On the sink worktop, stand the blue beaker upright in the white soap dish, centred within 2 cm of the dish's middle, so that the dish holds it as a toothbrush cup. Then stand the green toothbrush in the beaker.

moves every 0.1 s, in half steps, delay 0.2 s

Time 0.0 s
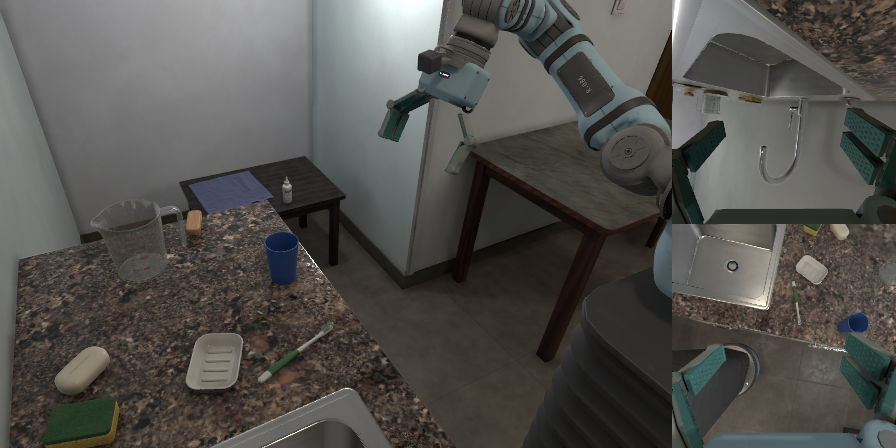C535 R533578414463590476438495579120e595542468 L551651252414538535468512406120e651633264

hold
R500502500 L500498500
R500510500e500510500 Le501508497
R500520500e502520499 L500498500e502516493
R502530499e502528499 Le503526490
R500532500e504532499 Le502528489
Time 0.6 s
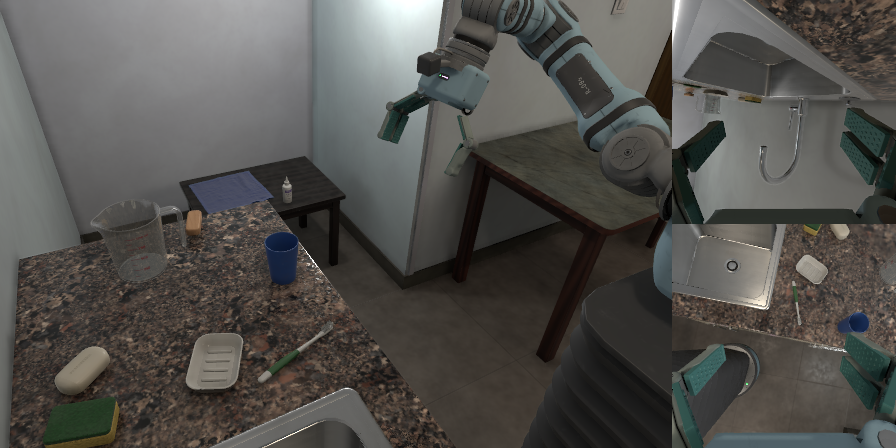C535 R533579414463590476438496579120e594543468 L551651252414538534468512406120e651633264

R501534502e502534499 Le502528489
R501532502e502534499 Le502526489
R502530499e502530499 L500500500e500524489
R500524500e502524499 Le499518492
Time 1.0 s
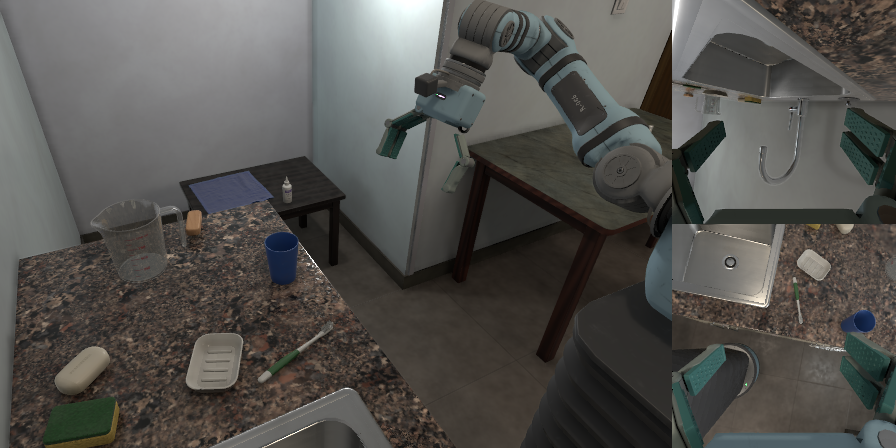C535 R533587414463590476438496579120e595550468 L551651252414538534468512406120e652638262

R500514500e500514500 L500500500
hold
hold
hold
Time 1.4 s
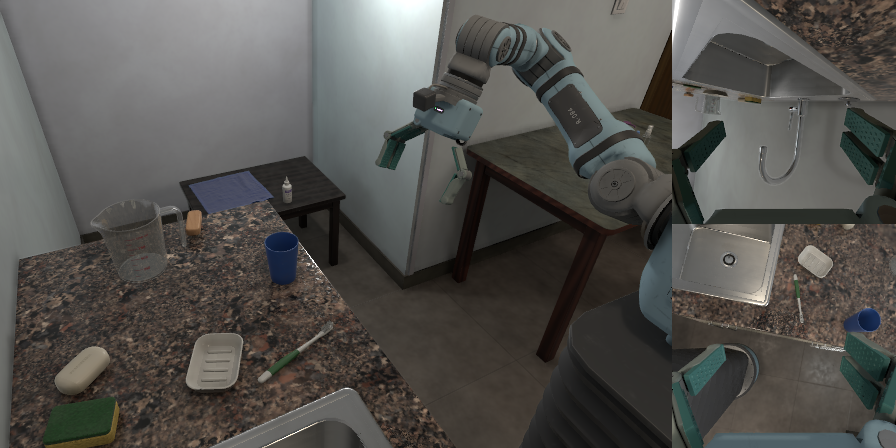C535 R533591414463590476438496579120e595555468 L551651252414538534468512406120e652642260

R502502495497500499500
R503504480487502494500
R506504455472506487500
R509504430455510479500
R514496409441514469500
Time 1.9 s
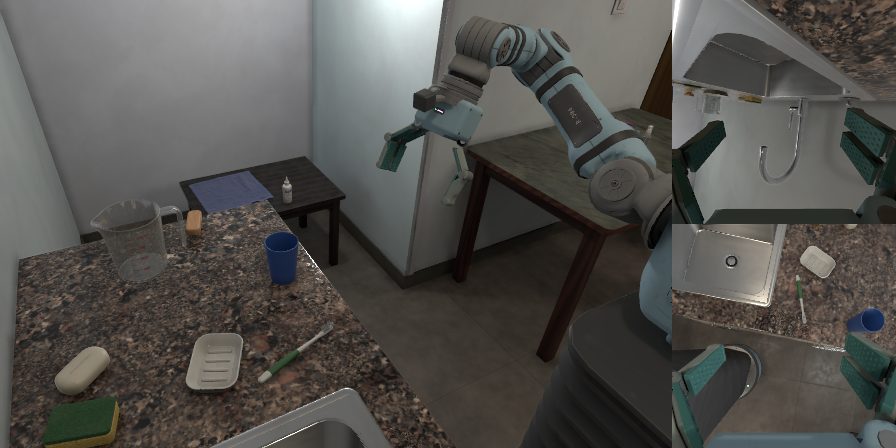C535 R533591412465590473439499579120e594555468 L551651252414538535468512406120e652642260

R515482389423522457500
R510462382409532443500
R497438386398540425500
R472418404393548411500
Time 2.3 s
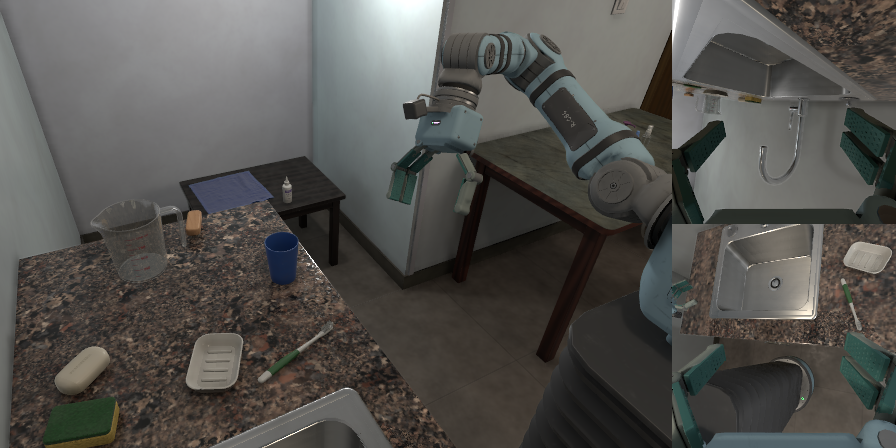C535 R536590394478579443452543577120e590558468 L551651252414538534468512406120e652642260

R436406433386560392500
R387410475379570375500
R339436528379576375500
R312474579391584394500
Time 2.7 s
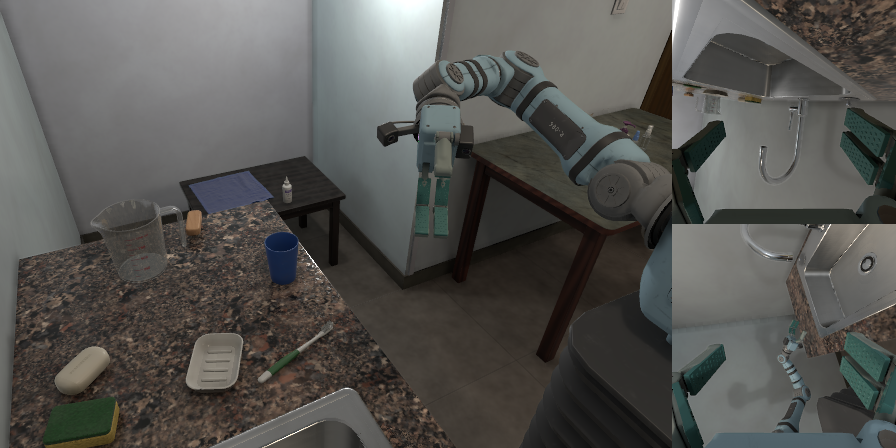C535 R531575374485530406521594526120e583567468 L551651252414538534468512406120e652642260

R310508620408590422500
R331536646430592446500
R351560671444596455500
R379582686458598458500
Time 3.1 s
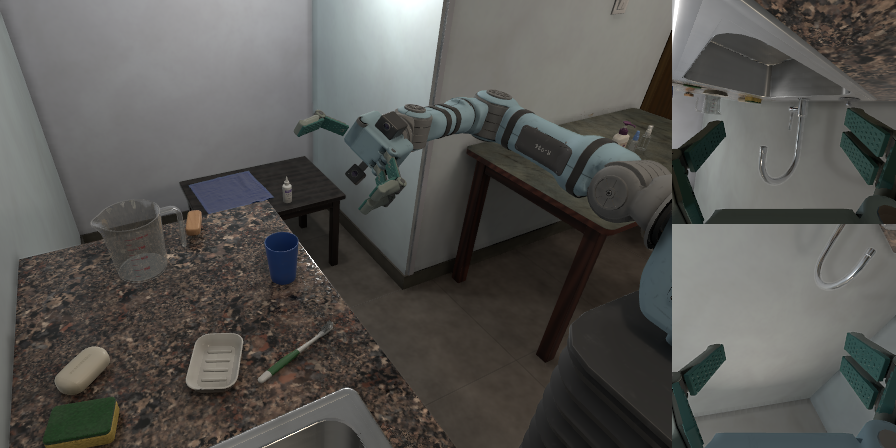C535 R495568387437485423567540438120e578585469 L551651252414538534468512406120e652642260

R406606695468598456500
R434626690475596452500
R469642658480584448500
R500650616482572443500
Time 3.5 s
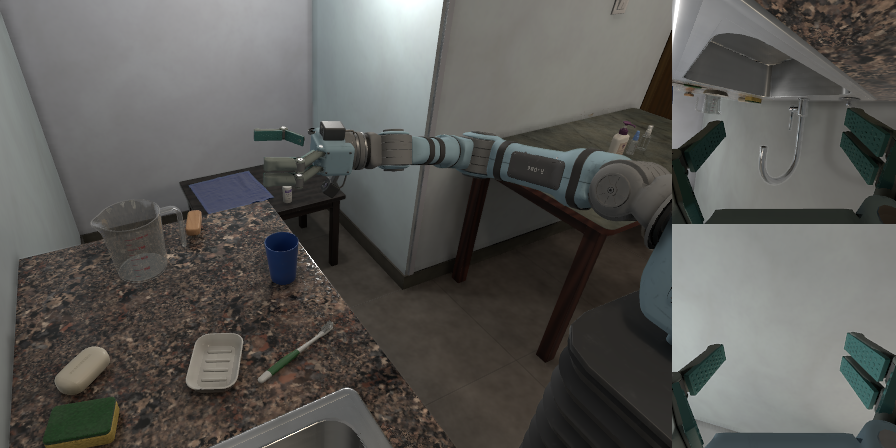C535 R469584425401495484516499401120e574604465 L551651252414538535468512406120e652642260

R521648578483560440500
R535636542484546442500
R541620517485536446500
R541596501487526454500
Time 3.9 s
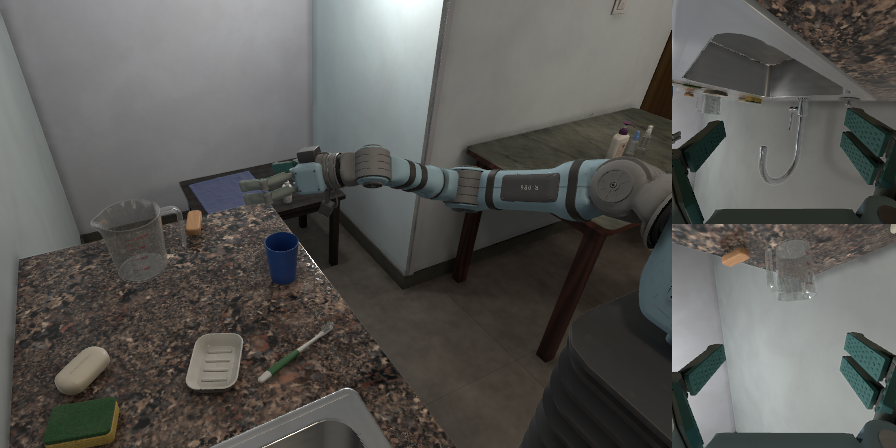C535 R466613451411534531464490407120e568618454 L551651252414538534468512406120e652642260

R538572492489518461500
R529548491492512473500
R517526494495508482500
R507510497
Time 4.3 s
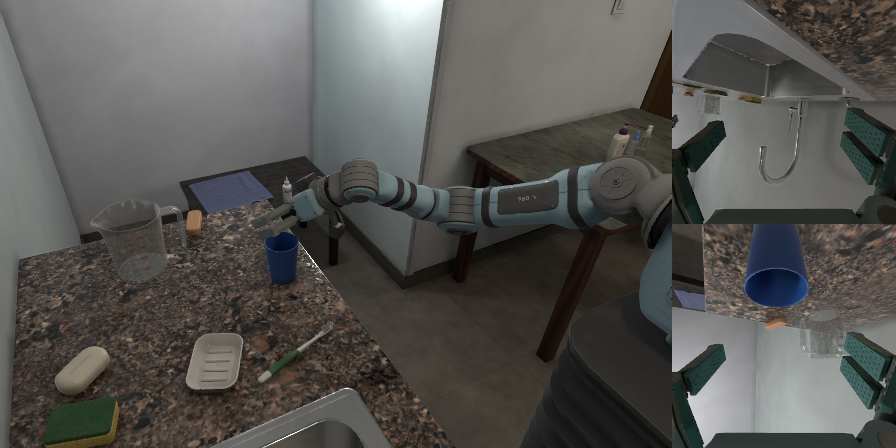C535 R474634453434563542445498417120e564623445 L551651252414538534468512406120e652642260

hold
hold
R498504501
R496522506
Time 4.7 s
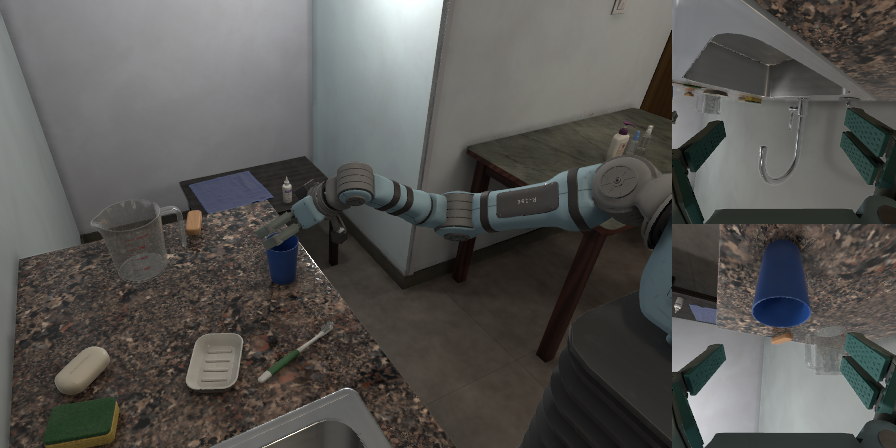C535 R476638452440568542442500418120e563624442 L551651252414538535468512406120e652642260

R494544511
R492560512
R490566512500498500484
R491556510
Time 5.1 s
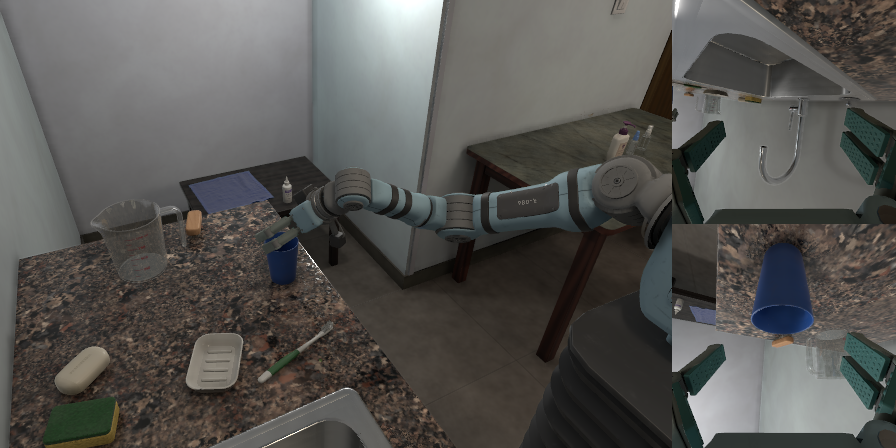C535 R475642453441568543442500419120e563625442 L551651252414538535468512406120e652642260

R492544507
R495534504
R497526503
R499514503
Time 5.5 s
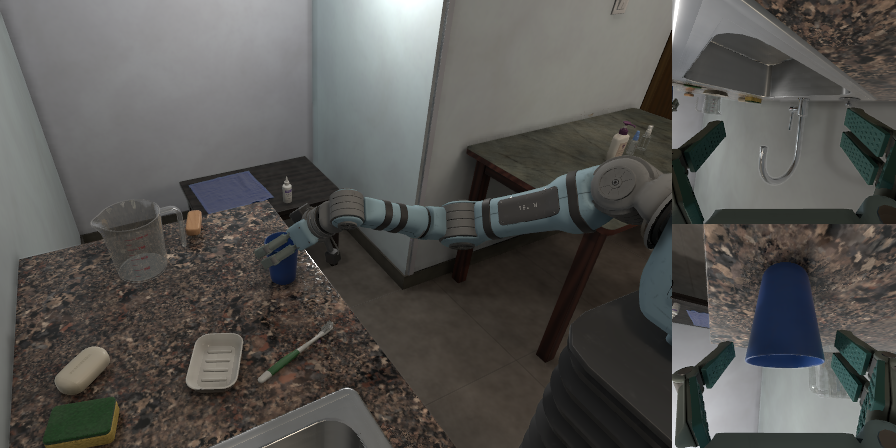C535 R473654455441569542442500418104e565629440 L551651252414538535468512406120e652642260

R498504501
hold
R500498500500500500462
hold
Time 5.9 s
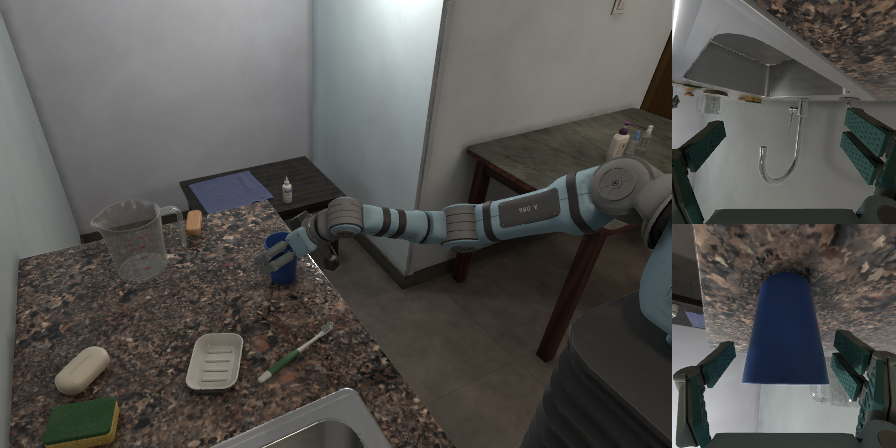C535 R472658455440568542443500418104e565630440 L551651252414538535468512406120e652642260

hold
hold
hold
hold
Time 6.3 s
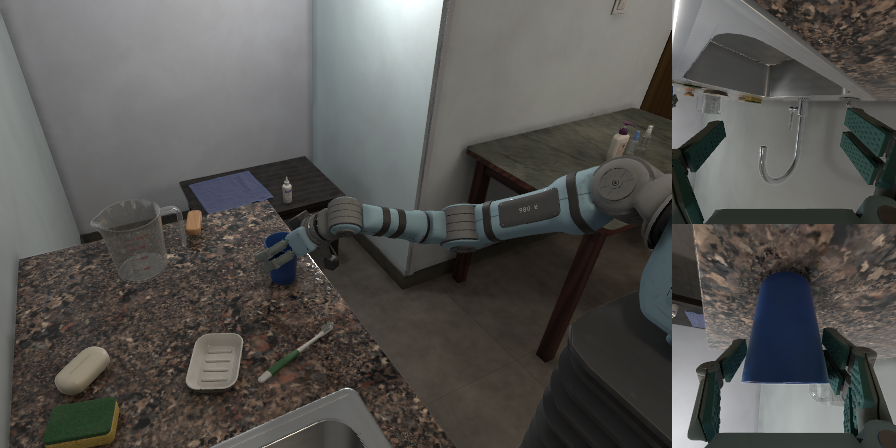C535 R472658455440568542443500418073e565630440 L551651252414538535468512406120e652642260

hold
R500500500500500500494
hold
hold
hold
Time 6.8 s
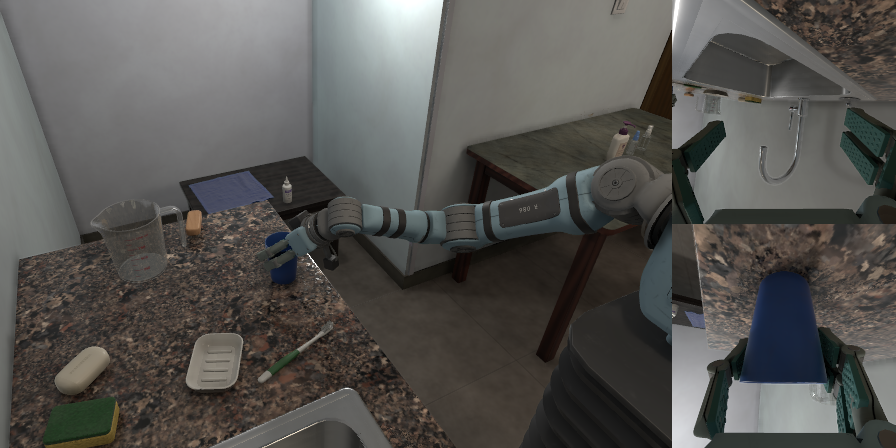C535 R472658455440568542443500418070e565630440 L551651252414538535468512406120e652642260

hold
R497476493500498500500
R493452481500494500500
R486440463500484500500
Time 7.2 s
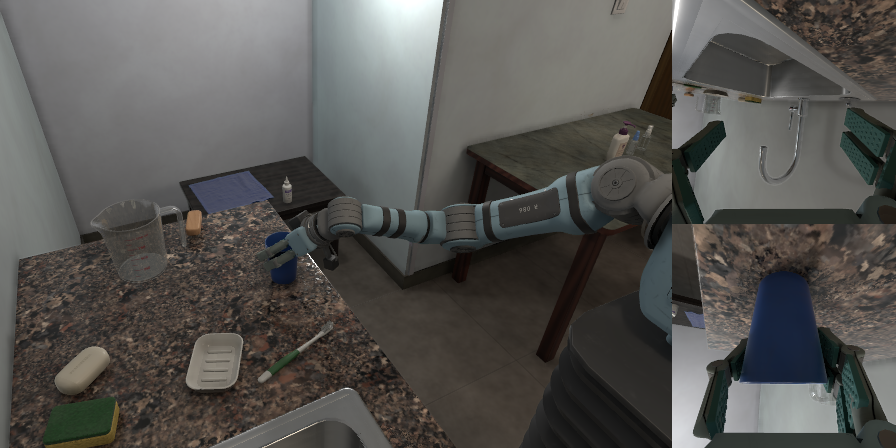C535 R472657455440568542443500418070e565630440 L551651252414538535468512406120e652642260

R478442444500474500500
R472450427500466500500
R469462420498464501500
R464470411499464503500
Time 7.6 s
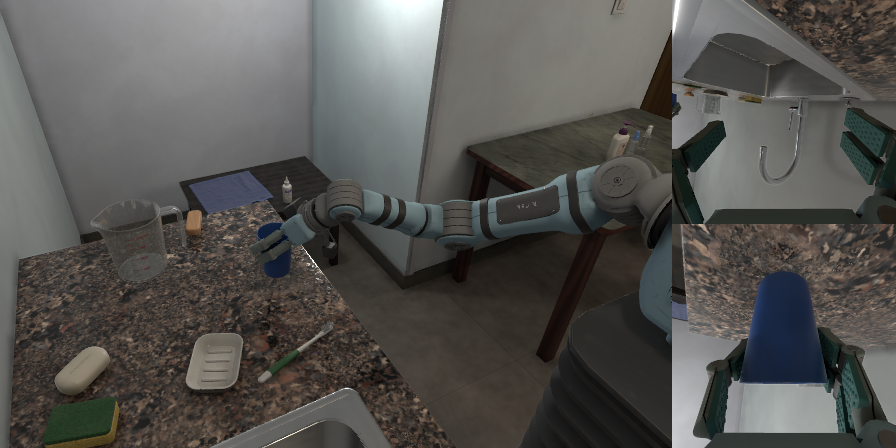C535 R469645446436569534454501411070e562627438 L551651252414538534468512406120e652642260

R463476409501464502500
R466484410500466500500
R469490420498470501500
R476494437498476501500
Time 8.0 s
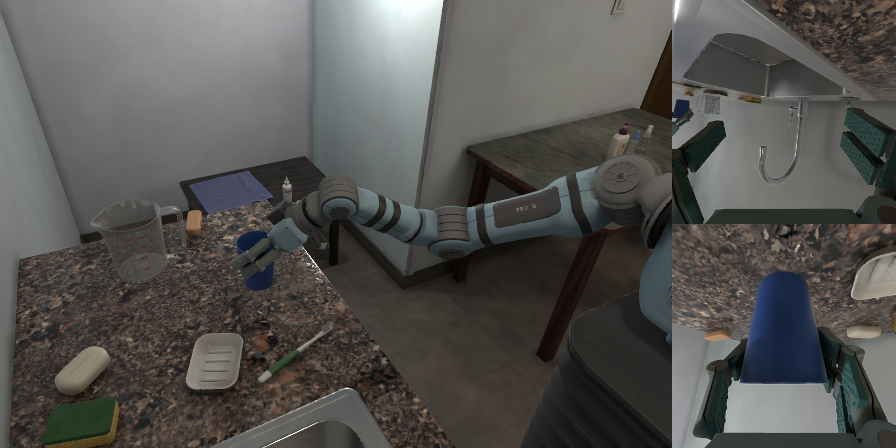C535 R461640428429568516479501402070e557626430 L551651252414538534468512406120e652642260

R483498455498484501500
R491500476501492502500
R499500492501496502500
hold
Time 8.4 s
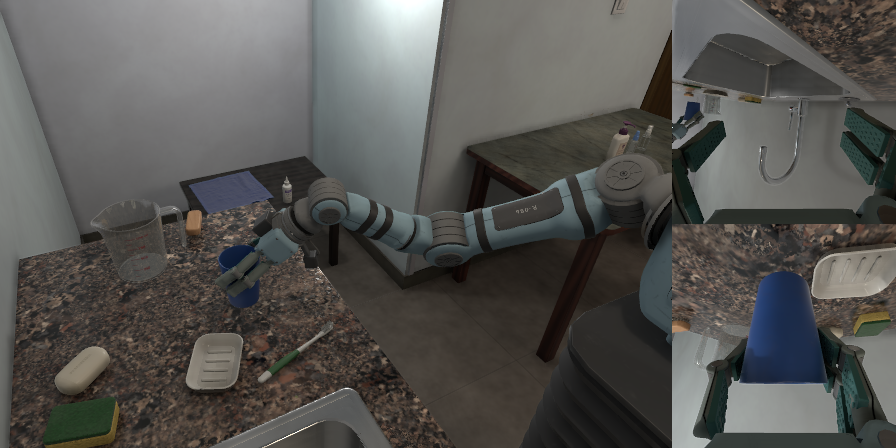C535 R456639416427569505493500400070e553624422 L551651252414538534468512406120e652642260

hold
R489500472499498498500
R475502441500494500500
R465508415500486500500
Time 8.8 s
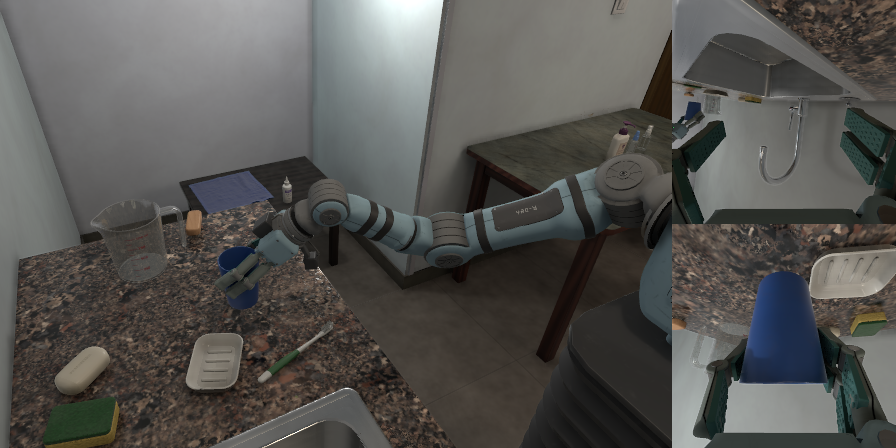C535 R456639415427568504495501400070e553624422 L551651252414538535468512406120e652642260

R465518404500478500500
R469536413500472500500
R477550434499472503500
R487556460499480503500
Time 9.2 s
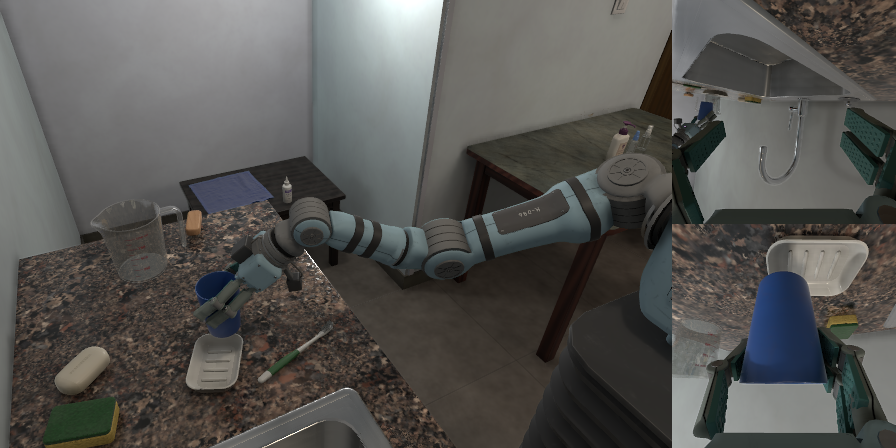C535 R449642397428569496506501400070e549620409 L551651251414538534468512406120e652642260

R495552481 L501498502
R500540494
R501528497
R502514499
